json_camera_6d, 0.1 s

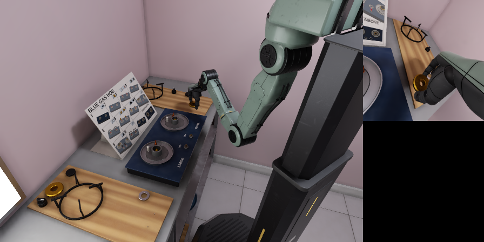R 73 -105 1404, -1 79 61, -38 -57 73, 32, tips 19 20 149, 20 90 150, 8 54 76, -14 52 67. Base. Camera 865, 1 -80 -61
{"arm": {"position": [0.073, -0.105, 1.404], "rotation": [-0.924, 0.228, -0.307, -0.382, -0.570, 0.727], "gripper": 0.032, "thumb": [0.019, 0.020, 0.149], "index": [0.020, 0.090, 0.150], "middle": [0.008, 0.054, 0.076], "ring": [-0.014, 0.052, 0.067]}, "base": [0.000, 0.000, 0.000]}

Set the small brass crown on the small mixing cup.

{"arm": {"position": [0.049, -0.088, 1.363], "rotation": [-0.887, 0.273, -0.373, -0.463, -0.542, 0.702], "gripper": 0.017, "thumb": [0.022, 0.051, 0.141], "index": [0.024, 0.059, 0.142], "middle": [0.008, 0.053, 0.077], "ring": [-0.014, 0.052, 0.067]}, "base": [0.000, 0.000, 0.000]}
